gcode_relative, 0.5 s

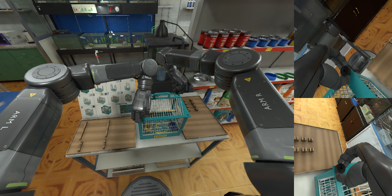R 535 -238 245, -1 0 -100, -59 -81 0, 21, tips 14 29 125, 24 66 126, 6 65 125, -10 43 56, -22 41 51. L 362 7 245, 0 0 -100, 95 -32 0, 22, tips 14 -28 125, 24 -65 125, 6 -64 126, -10 -43 56, -22 -42 51. Base. Head -5 43. Camera 77 -9 628, 73 -6 -69, -9 -100 0

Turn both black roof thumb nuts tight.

T1 G91 G1 X-0.4 Y-0.6 Z-0.1 A0.0 B-0.1 C48.7 S27.3
T1 M100 (thumb) -0.1 -2.0 0.0
T1 M100 (index) 0.2 3.1 0.2
T1 M100 (middle) 0.0 2.4 0.3
T1 M100 (ring) 0.4 -1.1 5.6
T1 M100 (little) 0.1 -1.6 4.7
T2 G91 G1 X-0.4 Y1.3 Z0.4 A0.0 B0.0 C50.0 S25.8
T2 M100 (thumb) 0.0 1.9 0.3
T2 M100 (index) 0.0 -1.7 0.1
T2 M100 (middle) 0.0 -3.6 0.1
T2 M100 (ring) 0.1 1.3 2.1
